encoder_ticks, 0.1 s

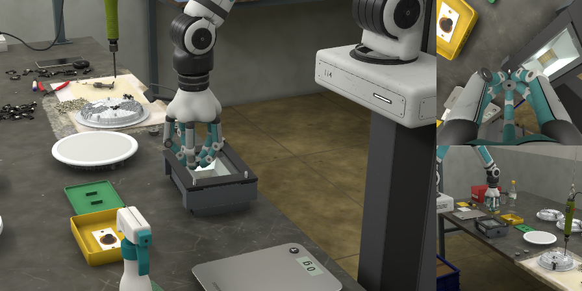R joints 0 26 119 0 36 -163, 517 2 128, 0 0 -100, -96 29 0, 21, tips 0 -18 146, 17 -5 146, 11 15 146, -11 15 146, -18 -6 146. Torso joints 677. Camera 1080 1187 716, -42 -82 -39, -89 46 0
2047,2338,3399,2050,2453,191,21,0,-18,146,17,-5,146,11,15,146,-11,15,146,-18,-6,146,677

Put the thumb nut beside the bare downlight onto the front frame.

2049,2344,3398,2050,2448,189,6,0,-12,143,10,-2,142,7,8,142,-7,6,141,-11,-3,143,677
